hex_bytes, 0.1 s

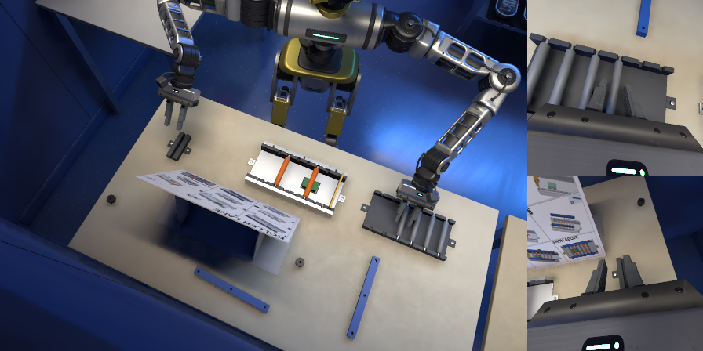R -267 978 592, -27 70 -66, -93 0 38, 30. L 444 1105 325, -27 74 -62, -92 0 40, 29. Base. Camera 1979, 1 92 40, 100 -1 0

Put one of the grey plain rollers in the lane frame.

800800800800800800B9E7F97FA7FE800800800FF5800800800
